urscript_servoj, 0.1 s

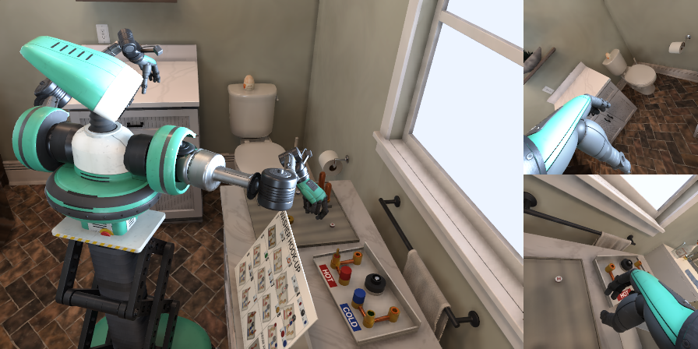R joints 89 105 -102 112 53 -93 121, 271 -602 941, -1 0 -100, -35 -94 0, 28, tips 15 26 124, 23 69 126, 6 69 125, -10 41 66, -22 40 59. L joints 94 32 -55 104 62 -108 58, 490 82 1237, 0 0 -100, -100 0 0, 96, tips 15 12 123, 21 -106 124, 4 -106 125, -13 -107 122, -28 -104 102. Torso joints 309. Base. Camera -918 -646 1884, 81 16 -56, 22 -97 4
servoj([1.5458, 1.8374, -1.7764, 1.9563, 0.9193, -1.6301, 2.1124]) # right
rq_move(180) # right
set_thumb([0.015, 0.026, 0.124]) # right
set_index([0.023, 0.069, 0.126]) # right
set_middle([0.006, 0.069, 0.125]) # right
set_ring([-0.010, 0.041, 0.066]) # right
set_little([-0.022, 0.040, 0.059]) # right
servoj([1.6345, 0.5498, -0.9657, 1.8186, 1.0799, -1.8931, 1.0210]) # left
rq_move(0) # left
set_thumb([0.015, 0.012, 0.123]) # left
set_index([0.021, -0.106, 0.124]) # left
set_middle([0.004, -0.106, 0.125]) # left
set_ring([-0.013, -0.107, 0.122]) # left
set_little([-0.028, -0.104, 0.102]) # left
set_torso([0.309])
set_base([0.000, 0.000, 0.0000])

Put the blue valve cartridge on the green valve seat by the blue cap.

servoj([1.5311, 1.7255, -1.7556, 1.9816, 0.9047, -1.6278, 2.0918]) # right
set_ring([-0.010, 0.040, 0.066]) # right
